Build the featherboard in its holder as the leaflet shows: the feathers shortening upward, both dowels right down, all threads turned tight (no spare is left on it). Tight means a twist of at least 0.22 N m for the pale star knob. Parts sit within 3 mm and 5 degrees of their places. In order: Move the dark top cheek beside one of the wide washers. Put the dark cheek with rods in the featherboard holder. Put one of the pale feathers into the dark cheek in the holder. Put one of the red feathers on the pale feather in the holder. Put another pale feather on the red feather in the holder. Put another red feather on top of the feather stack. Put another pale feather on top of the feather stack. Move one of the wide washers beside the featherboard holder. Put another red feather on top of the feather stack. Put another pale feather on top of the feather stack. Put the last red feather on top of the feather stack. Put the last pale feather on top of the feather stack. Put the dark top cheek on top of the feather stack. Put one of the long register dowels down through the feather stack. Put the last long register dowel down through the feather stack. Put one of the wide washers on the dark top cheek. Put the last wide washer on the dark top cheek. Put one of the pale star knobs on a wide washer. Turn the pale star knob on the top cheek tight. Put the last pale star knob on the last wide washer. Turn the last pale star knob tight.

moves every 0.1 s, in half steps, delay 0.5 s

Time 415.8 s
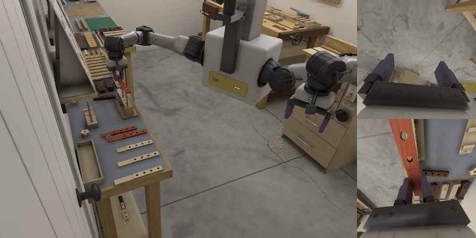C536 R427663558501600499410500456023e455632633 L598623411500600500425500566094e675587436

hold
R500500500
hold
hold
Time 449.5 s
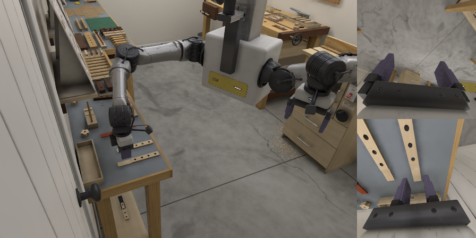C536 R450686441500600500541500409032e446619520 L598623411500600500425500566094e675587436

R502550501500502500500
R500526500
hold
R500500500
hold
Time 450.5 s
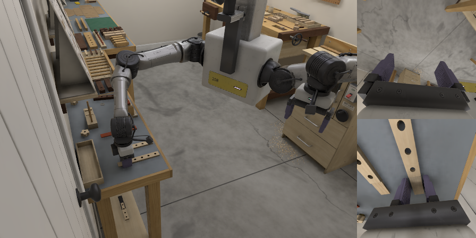C536 R450699442500600500538500408032e446626519 L598623411500600500425500566094e675587436

hold
R500498500
R498484506500502500500
R496468516500506500500
R491460539500516500500
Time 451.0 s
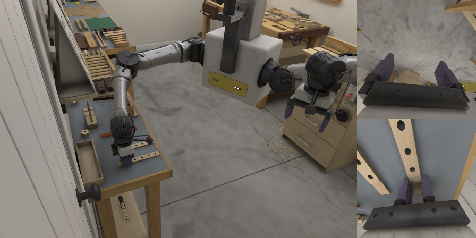C536 R450699442500600500538500408023e446626519 L598623411500600500425500566094e675587436

R487462566501526498500
R482460596501536498500
R479456616501544498500e458454608
R476450628502548501500e463452623
R475446630503550499500e472458628
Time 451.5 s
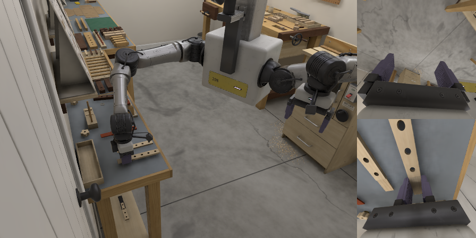C536 R449694444500600500536500407023e445624521 L598623411500600500425500566094e675587436

R475442630501550498500e480466634
R475438630501550498500e490472638
R476436628501550498500e500478639
R476440628503550499500
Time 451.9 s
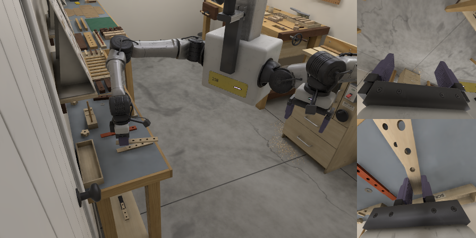C536 R445686464500600499510499400023e437616538 L598623411500600500425500566094e675587436

R477444632503550499500
R476452634503550499500
R474466638502552501500
R474478640502554501500
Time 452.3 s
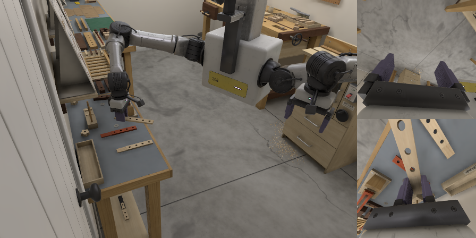C536 R440674490500600499475499403023e433609566 L598623411500600500425500566094e675587436

R474492640501554498500
R474504638501554498500
R476514624503548499500
R479518603502540501500
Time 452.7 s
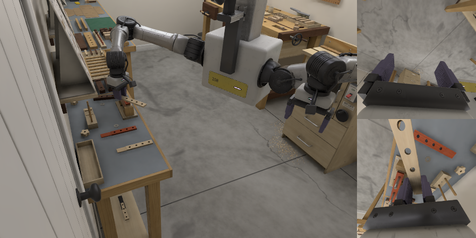C536 R436663516500600500443500418023e436609595 L598623411500600500425500566094e675587436

R485520571502528501500
R492522544502518501500
R497514520
R498506506500502500500
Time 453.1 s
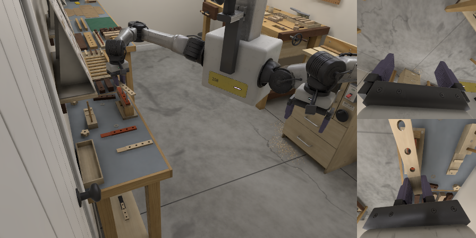C536 R430662544500600499417500445023e446622622 L598623411500600500425500566094e675587436

hold
hold
hold
hold
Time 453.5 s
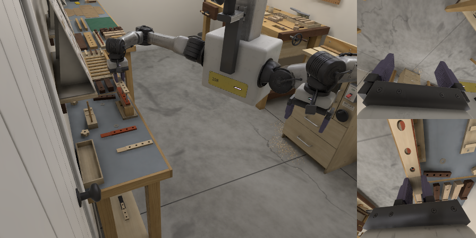C536 R428665557500600500408500460023e455632633 L598623411500600500425500566094e675587436

hold
R500504500
R502510501
R502512501
R500510500
R498506499
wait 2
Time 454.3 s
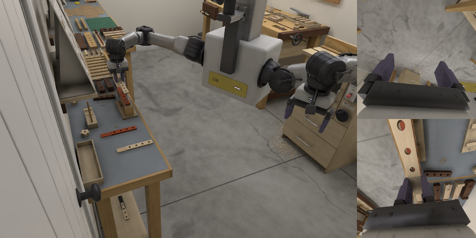C536 R428666558500600500408500461023e455632634 L598623411500600500425500566094e675587436

hold
R500528500
R500554500
R502560501
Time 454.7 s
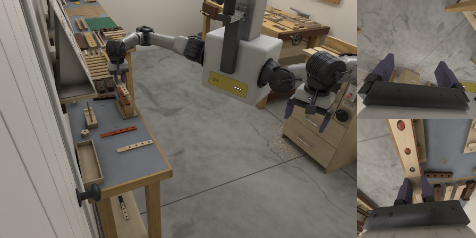C536 R428668558500600500408500461023e456632634 L598623411500600500425500566094e675587436

R502544501
R500524500
hold
hold
R500500500500500500510
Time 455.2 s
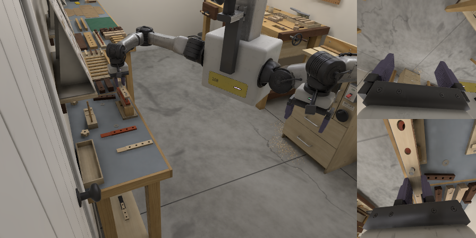C536 R428672558500600500408500461023e456633634 L598623411500600500425500566094e675587436

R500500500500500500509
hold
hold
hold
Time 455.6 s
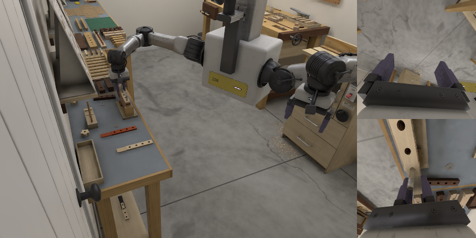C536 R428680558500600500408500461023e456633635 L598623411500600500425500566094e675587436

hold
R500496500
R500476500500498500500
R499452497500492500500
R497442492500480500500
R494444487500466500500
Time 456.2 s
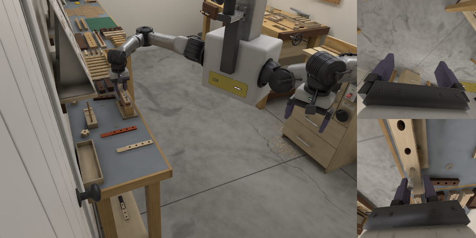C536 R428680558500600500408500461032e456633635 L598623411500600500425500566094e675587436

R494452476500450500500
R499458465500440500500
R502470449500438500500
R507484436500440500500
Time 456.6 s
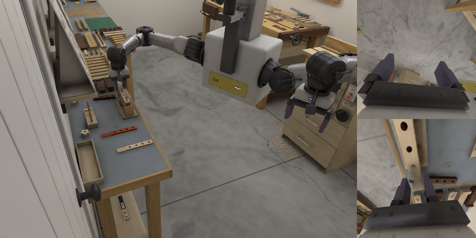C536 R428675558500600500409500459032e456632634 L598623411500600500425500566094e675587436

R507502417500440500500e455450433 Le502500501
R505514399500440500500e450440412
R498526383500440500500e448442396
R493538375500440500500e450456380
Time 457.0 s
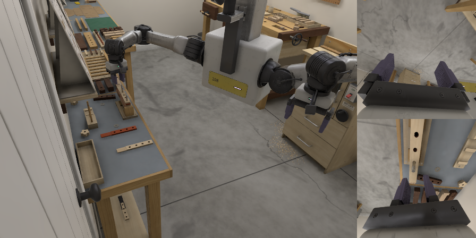C536 R427666554500600500423500436032e452629630 L598623411500600500425500566094e675587436

R485546372498442499500e457466374
R482548375498446499500
R479550378499448502500
R479550382499450502500
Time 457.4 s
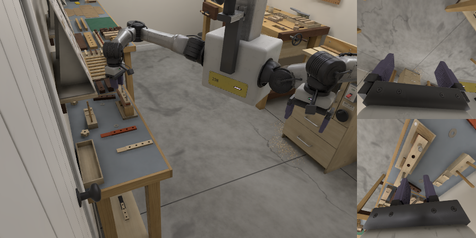C536 R428664537500600500462500407032e444619617 L598623411500600500425500566094e675587436

R480548396497456501500
R483542416498464499500
R485534445497476501500
R491528467497488501500
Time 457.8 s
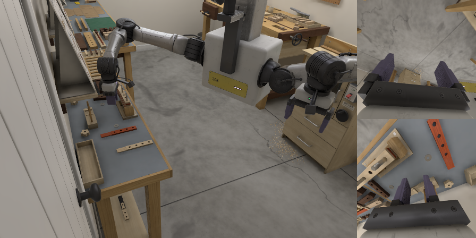C536 R426672512501600501502501400032e435612591 L598623411500600500425500566094e675587436

R494518487499496502500
R497508497500498500500
hold
R500500500
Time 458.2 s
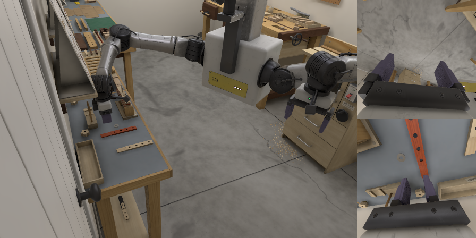C536 R422681492500600501531500405032e432614568 L598623410500600500425500566094e675587436

hold
hold
hold
R502532501e500504494
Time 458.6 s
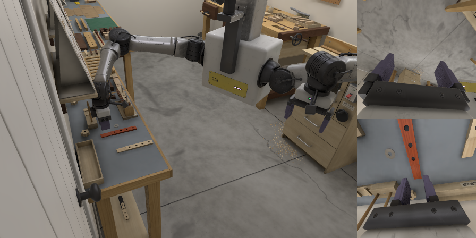C536 R421686486500600500539500408032e432616563 L598623411500600500425500566094e675587436

R502562501e499522487
R502568501e499526487
R502550501e499522491
R500526500
hold
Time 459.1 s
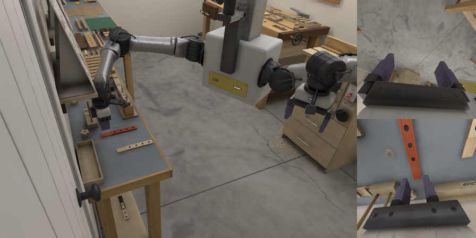C536 R421686486500600500540500408032e432616563 L598623411500600500425500566094e675587436

hold
hold
R500500500500502500468
hold
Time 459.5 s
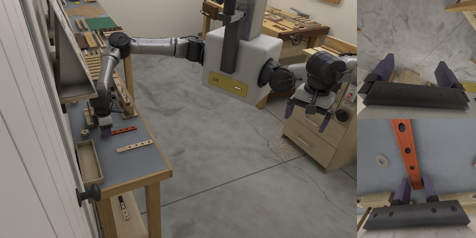C536 R421697486500600500540500408032e432620561 L598623411500600500425500566094e675587436

R500500500500500500500
hold
hold
hold
R500496500
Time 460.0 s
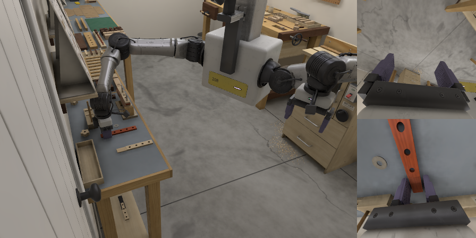C536 R421699486500600500539500408032e432621561 L598623411500600500425500566094e675587436

R499476502500502500500
R501452509500506500500
R502434529500518500500
R505426553500534500500
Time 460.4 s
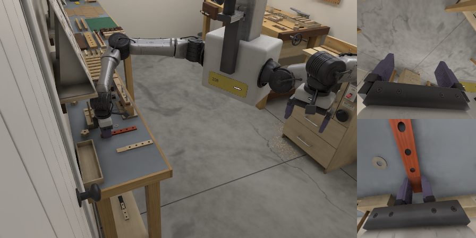C536 R421699486500600500539500408024e432621561 L598623411500600500425500566094e675587436

R508424585500552500500
R511424605501564498500
R512426618501568498500
R513430621503568499500
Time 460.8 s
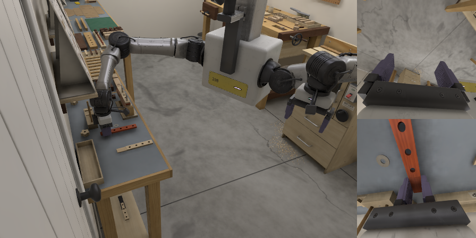C536 R421694487500600500538500407023e432619563 L598623411500600500425500566094e675587436

R512436625503568499500e534506627
R512440625501566498500
R511448627501566498500
R511460622501568498500
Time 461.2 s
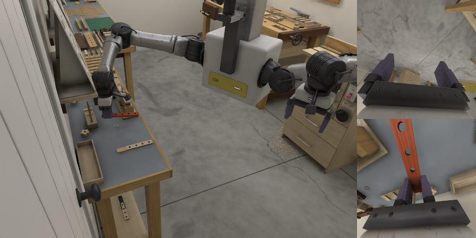C536 R423678502499600499505499400023e433613581 L598623411500600500425500566094e675587436

R511478611503572499500
R507496597503570499500
R506512578503562499500
R504524557500550500500
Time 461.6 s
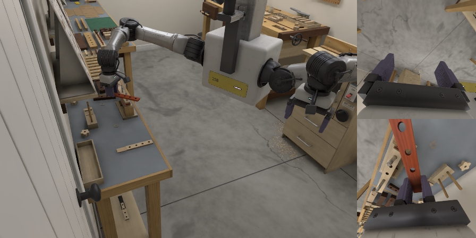C536 R425665527500600499459499409023e439614607 L598623411500600500425500566094e675587436

R502532533500532500500
R502532518500516500500
R500522506
hold
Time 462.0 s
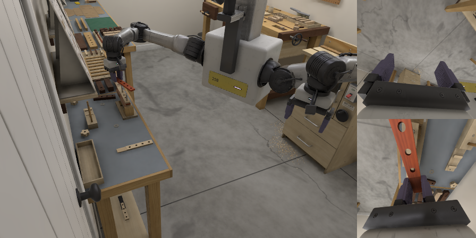C536 R427659547500600500425500434023e450626627 L598623411500600500425500566094e675587436

hold
hold
hold
hold
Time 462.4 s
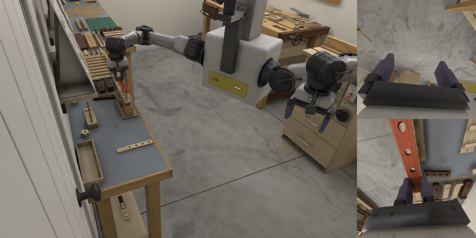C536 R428665558500600500408500460023e455632634 L598623411500600500425500566094e675587436

hold
R501500498
R501502496
R501506496
R501510498
R500510500e502508501
R501510503e502510501
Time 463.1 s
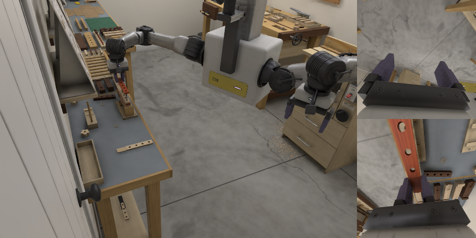C536 R428666558500600500408500461023e456632634 L598623411500600500425500566094e675587436

hold
R500502500
hold
hold
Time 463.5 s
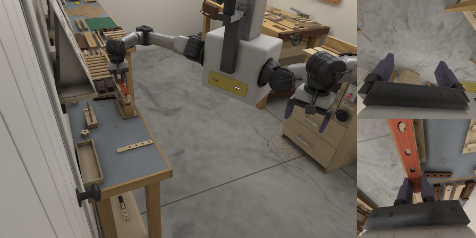C536 R428667557500600500408500460023e455632634 L598623411500600500425500566094e675587436

R500524500
R500544500
R502550501
R500536500
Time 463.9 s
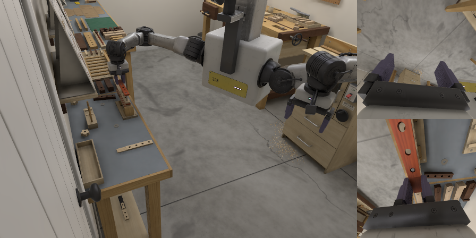C536 R428668558500600500408500461023e456633634 L598623411500600500425500566094e675587436

R500520500
hold
hold
R500500500500500500510
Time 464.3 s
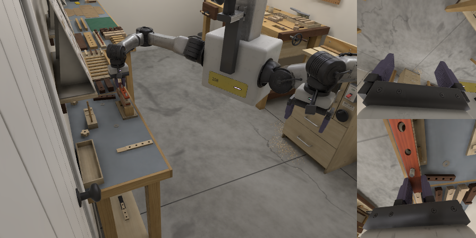C536 R428673558500600500408500460023e456633634 L598623411500600500425500566094e675587436

R500500500500500500509
hold
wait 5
R500496500
R501474498500498500500
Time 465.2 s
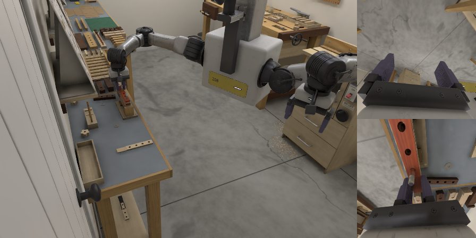C536 R428678558500600500408500461023e456633634 L598623411500600500425500566094e675587436

R500450496500494500500
R497438490500482500500
R498442482500470500500
R500454466500456500500
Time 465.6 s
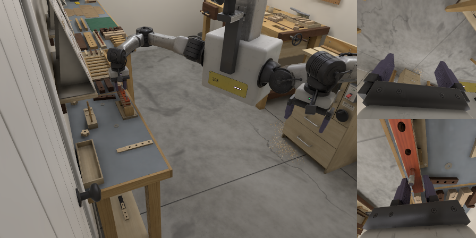C536 R428678558500600500408500461032e456633634 L598623411500600500425500566094e675587436

R503466448500446500500
R507476426500440500500
R513486406500440500500e452438424
R518498387500442500500
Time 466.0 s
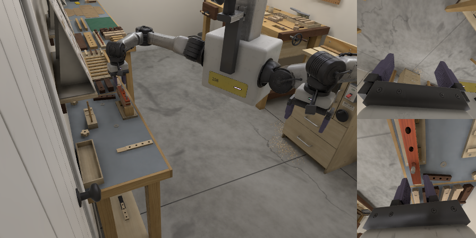C536 R428669557500600500410500455032e455632633 L598623411500600500425500566094e675587436

R521508373500446500500
R524522366500448500500
R525530364500450500500
R522536365498452499500e470466362
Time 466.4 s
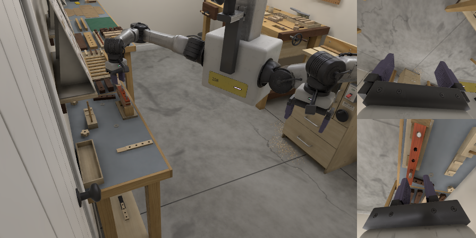C536 R429661544500600500436500423032e449625625 L598623411500600500425500566094e675587436

R520540366498452499500
R518544370497454501500
R518546370497456501500
R518548370498456499500
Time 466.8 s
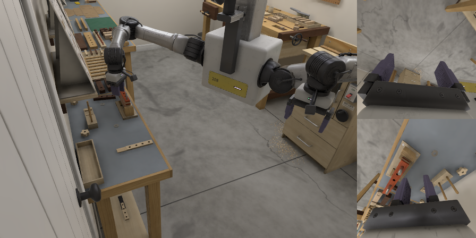C536 R433664518500600501470501405032e438612603 L598623411500600500425500566094e675587436

R517546374500458500500
R515544390500462500500
R512540408497470501500e520522405
R507534438497480501500
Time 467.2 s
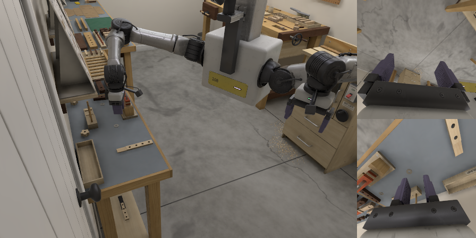C536 R437672492500600501503501400032e433607574 L598623411500600500425500566094e675587436

R504526463497488501500
R499518485
R500508496500498500500
hold
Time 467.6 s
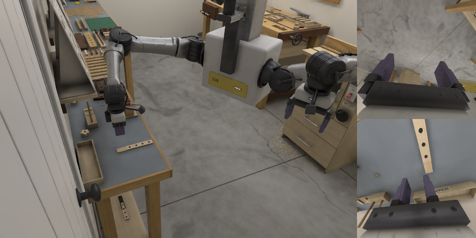C536 R441680470500600501529501404032e435612548 L598623410500600500425500566094e675587436

hold
hold
hold
hold
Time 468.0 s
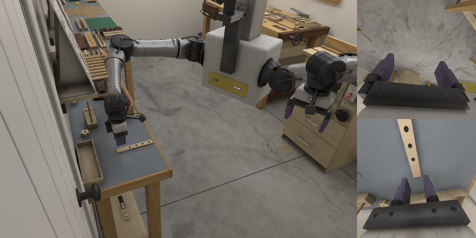C536 R442686460500600500539500408032e438615538 L598623411500600500425500566094e675587436

R497532501
R497562501
R501570503
R502550501
R500526500
hold
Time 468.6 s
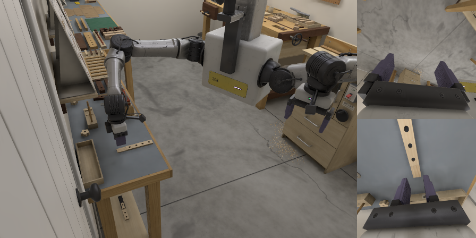C536 R442686460500600500539500408032e438615538 L598623411500600500425500566094e675587436

hold
hold
R500500500500502500468
hold
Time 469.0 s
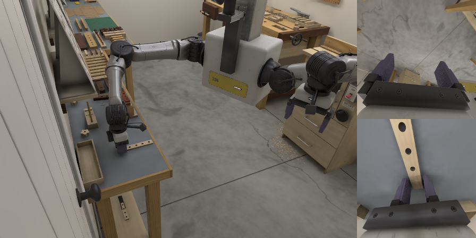C536 R442698461500600500539500408032e438621536 L598623411500600500425500566094e675587436

R500500500500500500500
hold
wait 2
R499490502
R499472504500502500500
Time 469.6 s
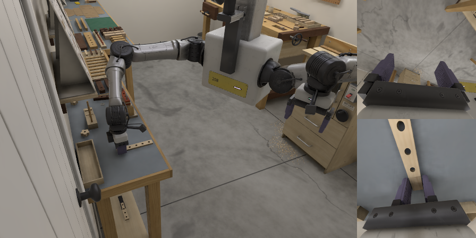C536 R442699461500600500538500408029e438622536 L598623411500600500425500566094e675587436

R497456518500510500500
R493450540500520500500
R490446571500532500500
R487440596500542500500
R485434612500550500500e485456616
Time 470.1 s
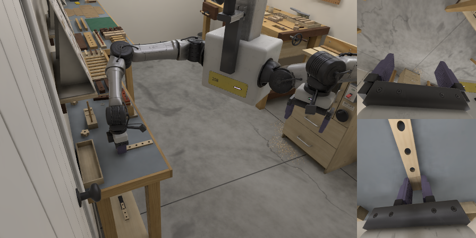C536 R442698461500600500538500408023e438622536 L598623411500600500425500566094e675587436

R484432620501554498500e491460627
R481432626503556499500e499470635
R481432626503554499500e507482636
R482436628503554499500e516494637
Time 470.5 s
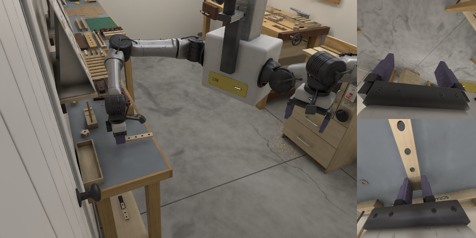C536 R440688468500600500526500403023e435616546 L598623410500600500425500566094e675587436

R482438628501554498500
R481448632501556498500
R481462637503560499500
R480480640503564499500
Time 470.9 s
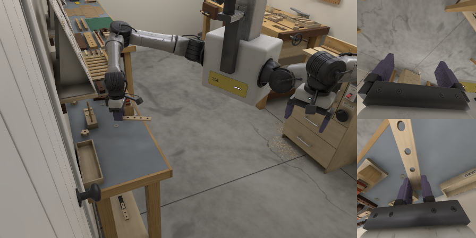C536 R437675492500600499490499401023e433608571 L598623411500600500425500566094e675587436

R481498638502566501500
R482512628500564500500
R485522610501556498500
R488526581503542499500
